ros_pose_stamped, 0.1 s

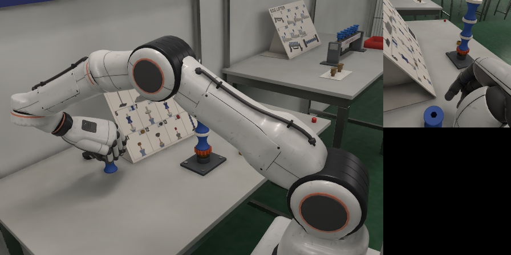R 733 -94 79, 30 -36 -89, -77 -64 0, 36, tips 21 27 176, 22 107 178, 9 62 105, -14 57 94, -30 55 84. Base. Camera -34 513 617, 52 -73 -44, -82 -57 -5
pose: {position: {x: 0.7334, y: -0.0939, z: 0.0795}, orientation: {x: 0.880, y: -0.410, z: 0.217, w: 0.101}}
gripper: {position: 0.0364}
thumb: {thumb_x: 0.0215, thumb_y: 0.0267, thumb_z: 0.1763}
index: {index_x: 0.0217, index_y: 0.1070, index_z: 0.1776}
middle: {middle_x: 0.0089, middle_y: 0.0617, middle_z: 0.1053}
ring: {ring_x: -0.0140, ring_y: 0.0572, ring_z: 0.0937}
little: {little_x: -0.0300, little_y: 0.0552, little_z: 0.0844}
base: {forward: 0.0000, left: 0.0000, turn_left: 0.000}

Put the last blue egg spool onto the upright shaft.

pose: {position: {x: 0.7411, y: -0.1024, z: 0.0535}, orientation: {x: 0.880, y: -0.411, z: 0.216, w: 0.102}}
gripper: {position: 0.0363}
thumb: {thumb_x: 0.0215, thumb_y: 0.0261, thumb_z: 0.1763}
index: {index_x: 0.0216, index_y: 0.1070, index_z: 0.1774}
middle: {middle_x: 0.0089, middle_y: 0.0623, middle_z: 0.1047}
ring: {ring_x: -0.0148, ring_y: 0.0573, ring_z: 0.0938}
little: {little_x: -0.0296, little_y: 0.0557, little_z: 0.0838}
base: {forward: 0.0000, left: 0.0002, turn_left: 0.000}
